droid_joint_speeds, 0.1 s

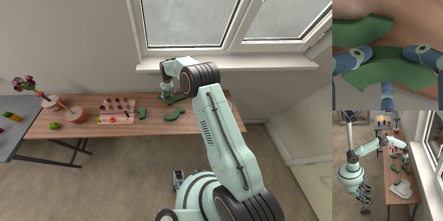R joints -17 56 62 -2 56 -68, 604 189 95, -1 0 -100, 7 100 0, 46, tips 0 -31 146, 27 15 146, -27 15 146. Torso joints 286. Base. Camera 41 208 763, 53 -1 -84, -3 -100 0

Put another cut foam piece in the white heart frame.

[0.00, 0.00, 0.00, 0.00, 0.00, 0.00, 0.78, 0.000, 0.000, 0.000, 0.000, 0.000, 0.000, 0.000, 0.000, 0.000, 0.000, 0.000, 0.000, 0.00]
